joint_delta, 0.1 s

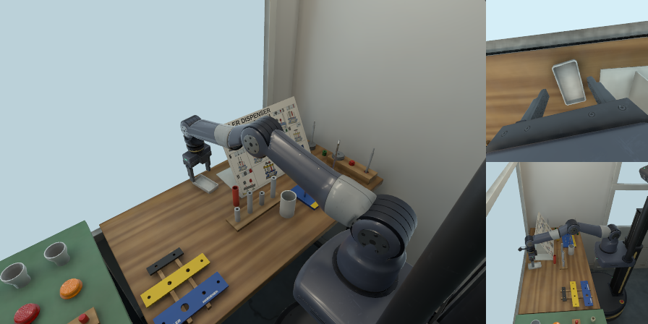R joints -8 80 20 0 80 -2, 733 98 63, 0 0 -100, 18 -98 0, 78. Torso joints 527. Base. Camera -45 483 778, 62 -49 -62, -64 -77 -3

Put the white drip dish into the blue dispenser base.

R501507497500495499500 B500500500
